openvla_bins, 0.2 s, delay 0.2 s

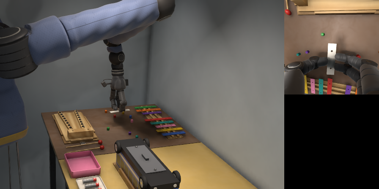R -110 80 1835, 4 98 19, -36 -17 92, 15, tips 0 -20 159, 15 17 160, -15 17 160. Base. Camera 719, 6 -95 -31

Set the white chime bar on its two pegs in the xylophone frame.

90 134 106 121 129 123 0 128 128 128 128 128 128 128 128 128 128 128 128
